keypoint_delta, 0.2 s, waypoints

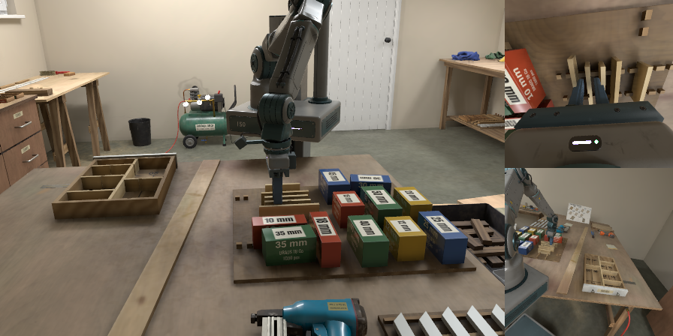R 50 424 970, 0 100 0, -5 0 100, 19. Base. Camera 485, -1 34 94, 100 3 0

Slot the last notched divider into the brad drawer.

R500517500500500500500500500 B500500500
